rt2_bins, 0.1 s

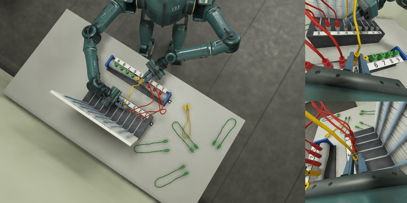R 683 -151 133, 37 70 -61, 88 -47 0, 13. L 516 -64 130, 57 -63 -52, -74 -67 0, 15. Base. Camera 773 24 1187, -13 -2 -99, -13 99 0

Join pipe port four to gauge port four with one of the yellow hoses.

0 128 128 125 126 128 128 255 128 127 124 128 130 130 255 128 128 128
